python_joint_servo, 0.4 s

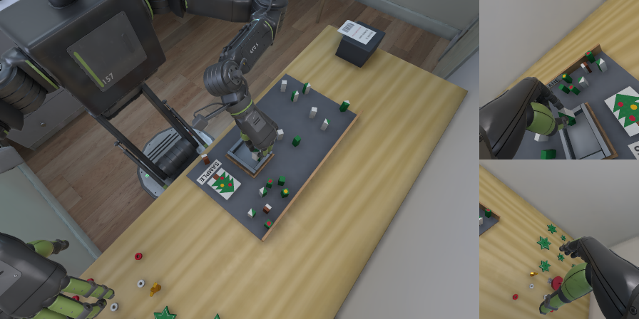R joints 90 64 -52 105 -104 97 -145, 479 -335 274, 0 0 -100, 100 0 0, 96, tips 15 -12 123, 21 106 124, 4 106 125, -13 107 122, -28 104 102. L joints 83 30 -79 107 50 -90 74, 517 72 102, 0 1 -100, -100 -1 0, 4, tips 15 -32 125, 16 -60 126, 6 -44 69, -10 -41 61, -21 -40 55. Torso joints 375. Base. Camera 673 -151 672, -28 28 -92, 77 64 -4
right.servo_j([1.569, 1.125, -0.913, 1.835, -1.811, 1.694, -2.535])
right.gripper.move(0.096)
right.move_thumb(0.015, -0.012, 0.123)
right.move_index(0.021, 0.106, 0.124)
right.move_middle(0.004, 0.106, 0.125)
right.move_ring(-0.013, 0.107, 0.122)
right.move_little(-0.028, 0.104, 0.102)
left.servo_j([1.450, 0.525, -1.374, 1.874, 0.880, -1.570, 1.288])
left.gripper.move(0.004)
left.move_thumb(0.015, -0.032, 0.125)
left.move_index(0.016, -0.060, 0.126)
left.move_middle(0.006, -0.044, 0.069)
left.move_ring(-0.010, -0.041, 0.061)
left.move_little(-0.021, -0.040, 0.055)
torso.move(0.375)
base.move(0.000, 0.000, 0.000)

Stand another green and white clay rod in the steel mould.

left.servo_j([1.400, 0.527, -1.403, 1.868, 0.821, -1.543, 1.312])
left.gripper.move(0.000)
left.move_thumb(0.015, -0.039, 0.123)
left.move_index(0.016, -0.054, 0.124)
left.move_middle(0.006, -0.043, 0.069)
left.move_little(-0.021, -0.040, 0.056)
